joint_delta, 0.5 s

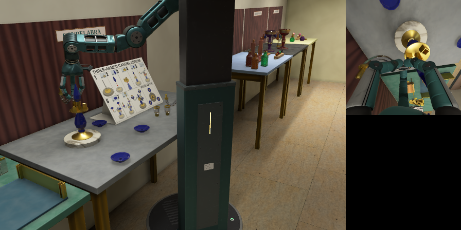R joints -92 43 52 -34 -91 -88, 111 546 207, -10 10 -99, -99 -1 10, 9, tips 0 -10 149, 8 5 149, -17 10 152. Torso joints 826. Base. Camera -1264 518 587, 89 -29 -35, -31 -95 -2

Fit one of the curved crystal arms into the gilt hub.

R500498523499483488541t500476504i522512504m487508500 B500500500
